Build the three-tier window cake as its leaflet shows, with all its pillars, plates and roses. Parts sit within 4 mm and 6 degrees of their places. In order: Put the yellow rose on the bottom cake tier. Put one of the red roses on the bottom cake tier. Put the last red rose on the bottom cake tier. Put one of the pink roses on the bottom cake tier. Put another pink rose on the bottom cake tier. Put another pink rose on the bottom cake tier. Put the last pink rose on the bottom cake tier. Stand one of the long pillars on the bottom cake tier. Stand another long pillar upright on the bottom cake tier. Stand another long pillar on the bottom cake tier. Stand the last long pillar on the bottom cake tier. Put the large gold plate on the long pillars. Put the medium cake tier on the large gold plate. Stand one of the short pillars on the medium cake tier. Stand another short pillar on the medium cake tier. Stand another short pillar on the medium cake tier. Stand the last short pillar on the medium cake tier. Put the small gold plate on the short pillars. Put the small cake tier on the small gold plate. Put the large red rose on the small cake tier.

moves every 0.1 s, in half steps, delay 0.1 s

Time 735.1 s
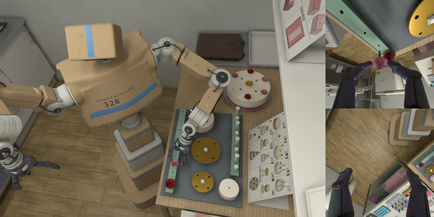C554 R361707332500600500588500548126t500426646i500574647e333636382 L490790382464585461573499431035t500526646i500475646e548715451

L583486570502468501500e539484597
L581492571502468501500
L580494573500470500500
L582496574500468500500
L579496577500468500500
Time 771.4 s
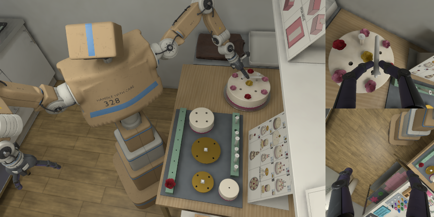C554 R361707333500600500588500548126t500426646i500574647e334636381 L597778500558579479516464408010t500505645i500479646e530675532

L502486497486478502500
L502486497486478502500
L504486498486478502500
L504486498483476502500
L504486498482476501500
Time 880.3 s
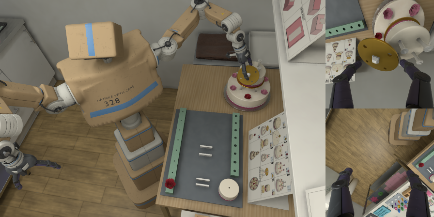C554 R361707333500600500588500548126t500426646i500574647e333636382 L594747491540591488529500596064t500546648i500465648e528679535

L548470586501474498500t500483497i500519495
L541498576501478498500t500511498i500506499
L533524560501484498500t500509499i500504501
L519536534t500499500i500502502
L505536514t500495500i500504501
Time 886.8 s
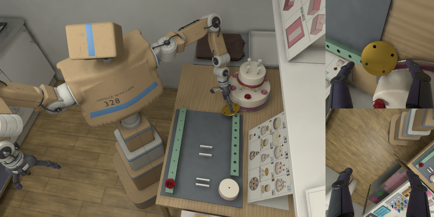C554 R361707333500600500588500548126t500426646i500574647e333636382 L568811476521593471489532594124t500571646i500430647e541699525

hold
L500500500
L501502498
L502506497499498502500
L505510494e517502478
L506514492497498500500e520502473
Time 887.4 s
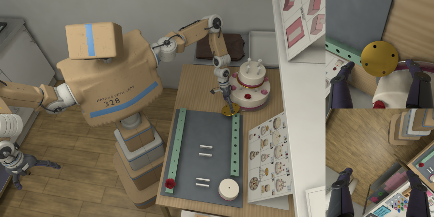C554 R361707333500600500588500548126t500426646i500574647e333636382 L569813474521593470488533594124t500571646i500430647e543699522

L505516494
L505516494
L505516494
L505516496
L505514496
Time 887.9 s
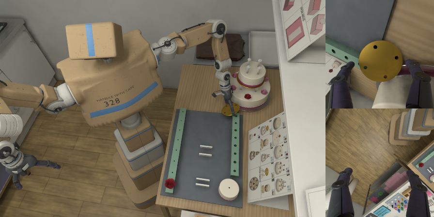C554 R361707333500600500588500548126t500426646i500574647e333636382 L571818473521593469487534593124t500571646i500430647e547701516

L502508497
L500506500
hold
hold
hold
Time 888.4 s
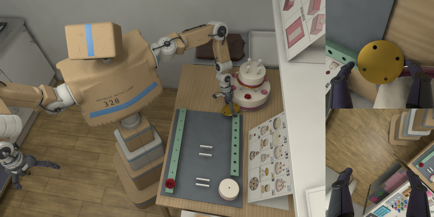C554 R361707333500600500588500548126t500426646i500574647e333636382 L571819472521593471487532594124t500571646i500430647e548702514

Lt500494501i500505500
hold
Li500505500
Lt500495501i500505500
Lt500495501i500505500
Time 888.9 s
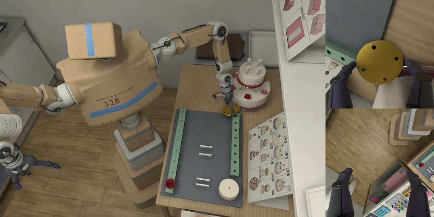C554 R361707333500600500588500548126t500426646i500574647e334636382 L571820473521594472487531594115t500569645i500437647e548702514

Lt500497501i500505500
Lt500499501i500505500
Lt500497501i500501500
Lt500490502i500510501
Lt500482503i500520501
Lt500478504i500528501
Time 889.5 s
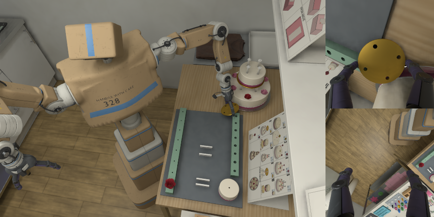C554 R361707333500600500588500548126t500426646i500574647e334636382 L571820473521594471487531594108t500567645i500443647e548702514

hold
Lt500477503i500529500
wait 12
L498498499
L497494500
L496488502
L492482504
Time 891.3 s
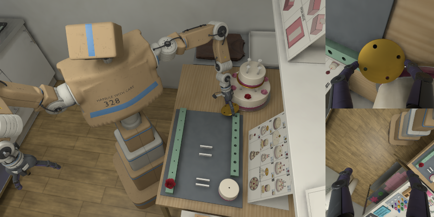C554 R361707333500600500588500548126t500426646i500574647e334636382 L571819473521593470487533594107t500567646i500443647e548702515

L489478504e495486514
L489478502e496486512
L489478502e496490512
L489478502
L489478502
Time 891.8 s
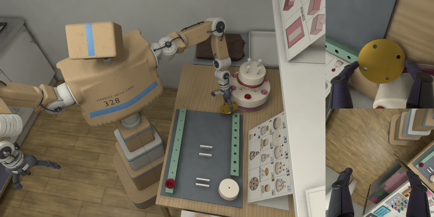C554 R361707333500600500588500548126t500426646i500574647e333636382 L569814473521593470487533593107t500567646i500443647e545698519

L488480499
L488484499
L491486498
L493488500
hold
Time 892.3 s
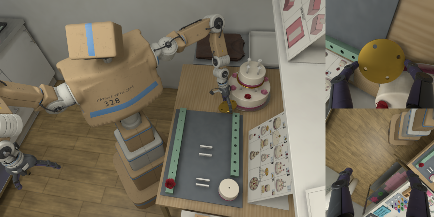C554 R361707333500600500588500548126t500426646i500574647e333636382 L566810473521593470487534593107t500567646i500443647e544696522

hold
hold
L495494496
L490492493
L484488485500498500500
L476486475502498501500
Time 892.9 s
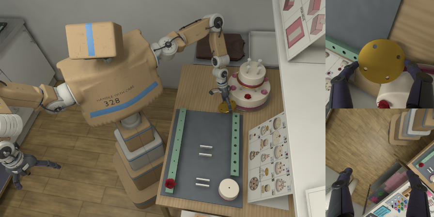C554 R361707333500600500588500548126t500426646i500574647e333636382 L565809471521593470487534593107t500567646i500443647e544696522

L470484463503496502500
L465484454505492504500
L461486446508488506500
L462488441510486507500
L463490440511484508500
